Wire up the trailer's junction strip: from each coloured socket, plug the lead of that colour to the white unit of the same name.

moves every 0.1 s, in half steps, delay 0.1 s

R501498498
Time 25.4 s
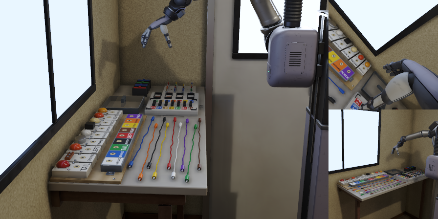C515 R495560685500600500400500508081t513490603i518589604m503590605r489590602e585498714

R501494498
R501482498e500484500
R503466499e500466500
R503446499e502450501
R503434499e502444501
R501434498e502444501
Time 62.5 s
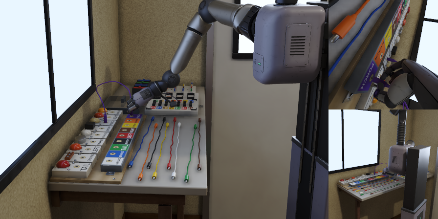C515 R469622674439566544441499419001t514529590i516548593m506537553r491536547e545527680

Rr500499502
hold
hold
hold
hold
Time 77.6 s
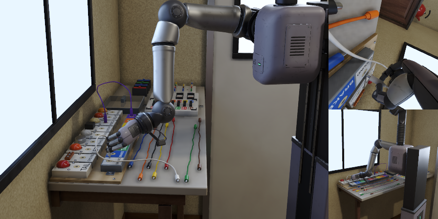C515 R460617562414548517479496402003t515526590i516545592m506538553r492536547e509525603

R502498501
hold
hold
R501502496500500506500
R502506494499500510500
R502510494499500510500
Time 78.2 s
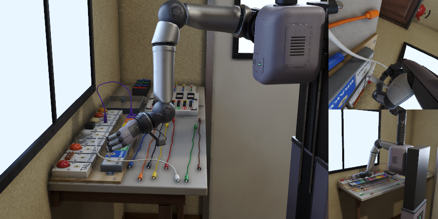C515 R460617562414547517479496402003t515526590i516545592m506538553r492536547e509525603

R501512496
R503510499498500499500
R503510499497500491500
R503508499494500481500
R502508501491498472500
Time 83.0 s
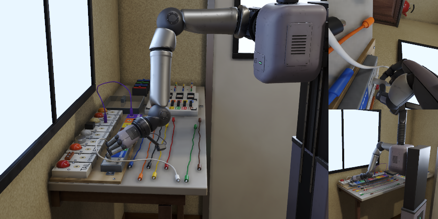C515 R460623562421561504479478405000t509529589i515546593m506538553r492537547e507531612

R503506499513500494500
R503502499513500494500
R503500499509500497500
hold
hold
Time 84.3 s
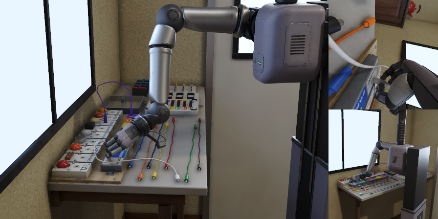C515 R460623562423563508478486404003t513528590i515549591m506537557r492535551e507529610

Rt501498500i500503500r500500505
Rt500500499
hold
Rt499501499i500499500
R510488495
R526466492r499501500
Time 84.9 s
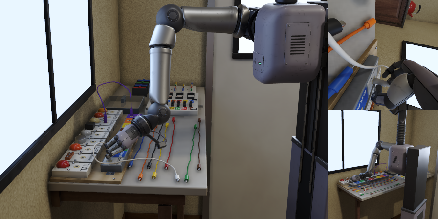C515 R460623562423563508478486404011t515523590i515556592m505537562r492533558e507529610

R542434489r499501499e508438507
R553400488r500500498e516410508
R560392484494506492500e522400516
R568402481481516481500
R571436477468528468500
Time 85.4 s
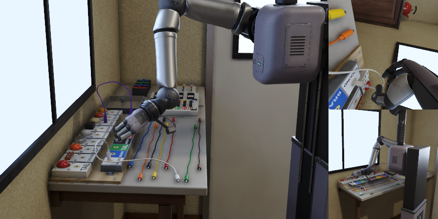C515 R469609560424565508476485404010t514523590i515556592m505537562r492534556e509517611

R570472475459536459500
R565500476455542453500
R563516477451544450500
R563522477451544450500
R563526477451544450500
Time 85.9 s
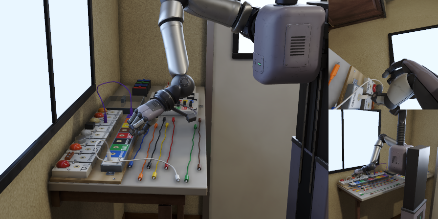C515 R482605555448585504447471420010t514523590i515556592m505537562r492534556e510512616

R563524477451544452500e486560535
R563524477451544452500
R563524477449544451500
R563526477450544449500
R563528477450544449500
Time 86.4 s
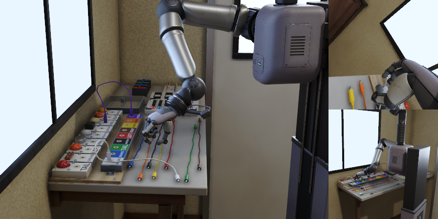C515 R495611550477596484418472450010t514523590i515556592m505537562r492534556e507523622

R563530477451544450500
R563538477451542452500
R560554478453542452500
R551568481460534461500
R534576488473524474500e516594508
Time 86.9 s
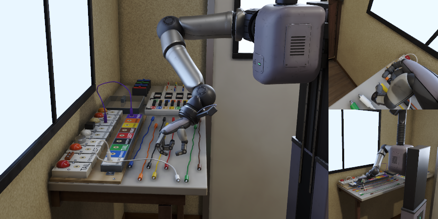C515 R508618545500590457402492483010t514523590i515556592m505537562r492534556e507539627

R520566492485512487500
R509544497
hold
hold
R501500498500500500500
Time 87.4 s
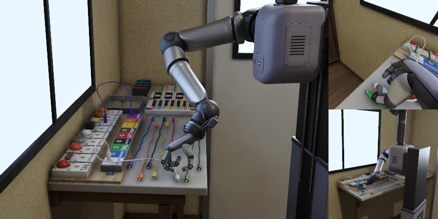C515 R512628544504586448400500491010t514523590i515556592m505537562r492534556e509552628

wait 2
R501502484
R502506469
R505508455
R506510451
R506516464
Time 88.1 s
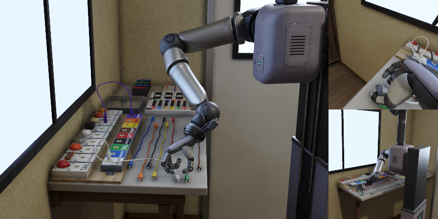C515 R512629541505586448400500491010t514523590i515556592m505537562r492534556e509553624

R503522478
R501526492
R501526498
R499520510
R500512519
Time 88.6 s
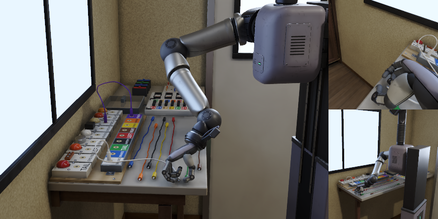C515 R512632536505586449400500491010t514523590i515556592m505537562r492534556e510556619

R501508530
R501506534
R501506536e503502535
R498506537
R499508535
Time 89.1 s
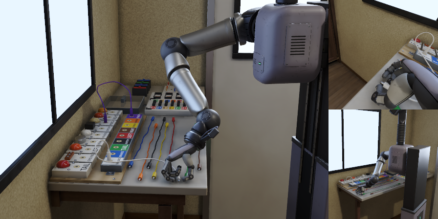C515 R512634541504586449400499491010t514523590i515556592m505537562r492534554e510556623

R499506534
R500506525
R501504515m501499501
hold
hold
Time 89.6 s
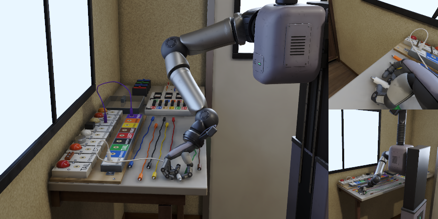C515 R511635546505586448400500491010t515524590i515556591m505537562r492534556e511556628

Rt499499501
hold
hold
Ri499500501
hold
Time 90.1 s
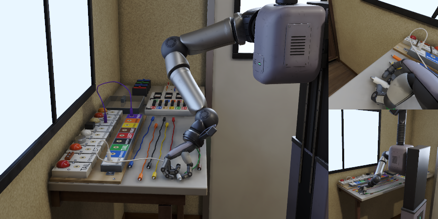C515 R511635547505586448400500491010t515524590i515556591m506536563r492534556e511555629

Rt499503500i500497500
Rt500505500i501495500
hold
Ri501495500
Rt499497500i500495500
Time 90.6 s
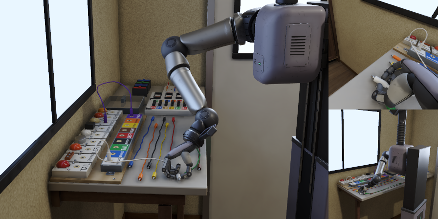C515 R511635547505586448400500491005t515526591i515551592m506536563r492534556e511555629

Ri500495500
Rt499499499i500499499
Rt500506498i501496497m499500498r500500498
Rt501511496i502492495m500500497
Rt501511495i502491495r500500497
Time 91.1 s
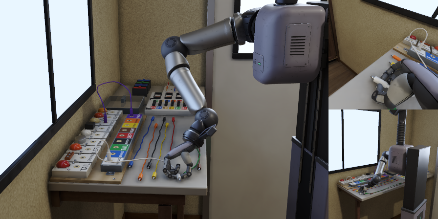C515 R511635547505586448400500491003t515526590i516547591m506536562r492534555e511556629

R501496498t500509497i501493497m500500497
R501472498t500505498i500495498m500500497r500500498
R498442499t500504499i499496499r500500498
R491404501505498504500m500500497r500500498
R477380505515494507500r500500498e484400511
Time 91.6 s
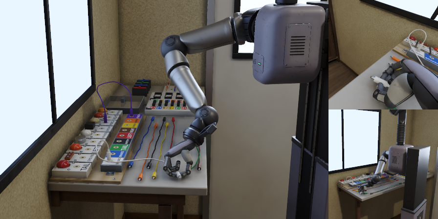C515 R511632547505586448400500491001t515528590i516547591m506536558r492534552e510554629

R454378512530488517500m500500497r500500498e484378503
R428390518549482525500
R408418524561476531500m500501498r500501498
R396444526568474536500
R389464528570474536500e506408445
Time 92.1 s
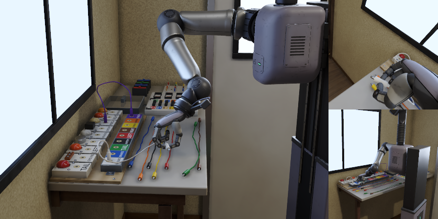C515 R503613549499593463402493484002t515528590i516547592m506536554r492534549e507531629

R387476527572474537500e508426439
R387480527572472537500m500501499r500501499e510444434
R387482527571472539500t500505498i501495497e510454432
R389482528571472539500t500506497i501494496e511468430
R389484528571472539500t501507497i502493496r500501499e511480430
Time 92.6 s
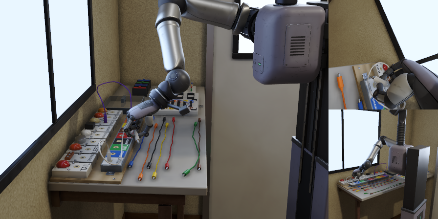C515 R481607556478597507410482461002t515528590i516547592m505538553r492535548e509516617

R389484528573472539500t501508496i501492495e510492432
R389484528573472539500t501509496i501491495
R389492530571472539500t501510496
R390506531570474536500i502490495
R404534529557478530500
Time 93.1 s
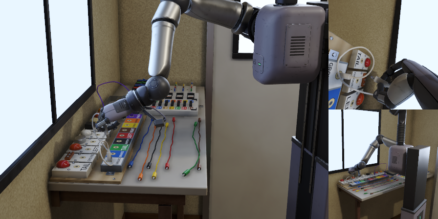C515 R456603563447572545426486434002t514528590i515546591m506538553r492536547e511515604

R424560525543484523500
R451574521525490515500
R471576516t502511495
R486556510
Rt502508496i500493496
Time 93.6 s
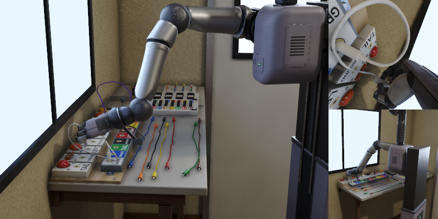C515 R440612569432548556435496424002t514528590i517546592m506538553r492536547e510529596

Rt502505498i500496498
hold
R502500501
hold
hold
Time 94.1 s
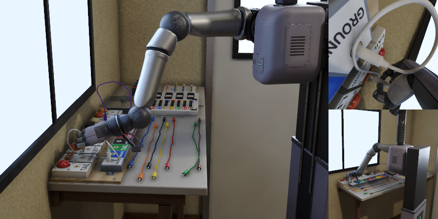C515 R439617569432548556435496424002t514528591i516547592m506538553r492536547e510533596

hold
R503500499499500502500
R503506499497500508500
R501514498496500513500
R501518498496500513500
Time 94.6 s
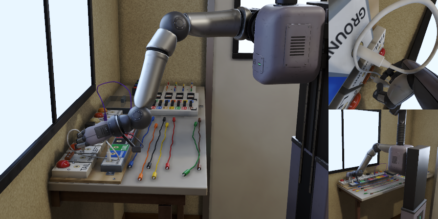C515 R439617569432548556435496424002t514528591i516547592m506538553r492536547e510533596

R500516500
R500512500
R502510501
R503510499496500499500
R503510499494498494500
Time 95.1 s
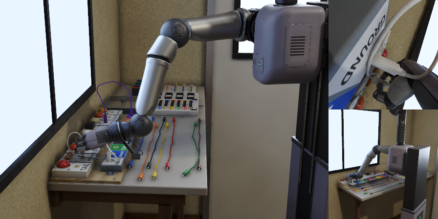C515 R439620569429545555435490424002t514528591i516547592m506538553r492536547e510538595

R503510499485498487500
R502508501481496481500e491484533
R502506501475496475500t501506497i500494497
R502504501475496475500t502507496i501493496
R502504501481496481500t502509496i502491495
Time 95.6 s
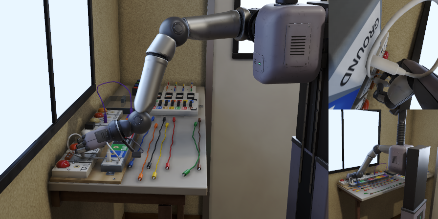C515 R439622569433555549435489424002t514528590i516547592m506538553r492536547e509537599

Rt502510496
Rt502511495i501490494
R504502499497500497500i498489494
Rt503511495
Ri499489493
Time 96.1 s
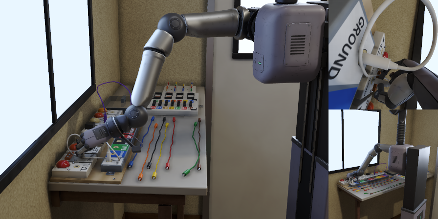C515 R439623569437565543436488424001t512528590i519547592m506538553r492536547e508535602

hold
Rt503507497i499492495m500499502r500499502
Rt502500499i499501498m500498506r500497505
Rt502495501i498508499m500499506r500499506
Rt502494501i498509499m500499507r500499508
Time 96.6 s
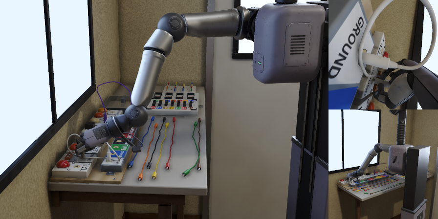C515 R440623569438565543435488425001t513528590i517547592m506537555r492535548e508534603

R501498498t501495501i498508500m500500505
Rt500498500i499503500r500499503
hold
hold
hold
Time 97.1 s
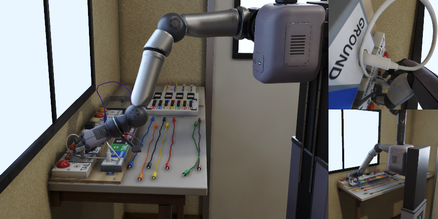C515 R440623569438565543435488425010t514523591i514556591m506536562r492534556e508535603

R502496501503500499500
R502494501506500496500
R503490499511500491500
R503486499515500488500
R503486499515500488500
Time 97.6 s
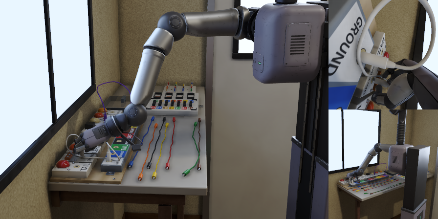C515 R440622569439565544435491424010t514523591i514556591m506536562r492534556e508534602

R503490499511500491500
R503492499506500494500
R503496499
hold
hold
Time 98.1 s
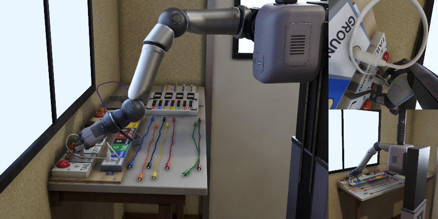C515 R440621569443566549435500424010t514523591i514556591m506536562r492534556e509531600

hold
R499498502
R497498503
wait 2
R500498500
hold
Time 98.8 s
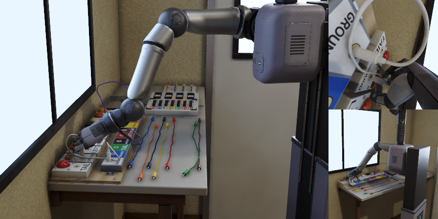C515 R439621570443566549435500424010t514523591i514556591m506536562r492534556e509531600

hold
Rt500505500i500495500
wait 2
Ri500495500
Ri500495500
Rt500497500i501495500
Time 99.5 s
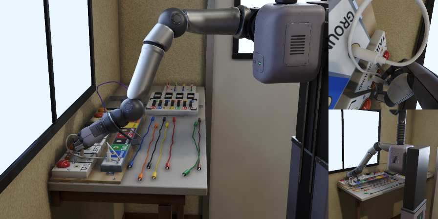C515 R439621570443566549435500424003t514528591i515551592m506536562r492534556e509531600

Rt500500499i500497499
Rt501504497i501495497m500500498r500500498
Rt501509496i501493495m500500497
Rt501509496i502492495r500500497
Rt501509496i502491495m500500497
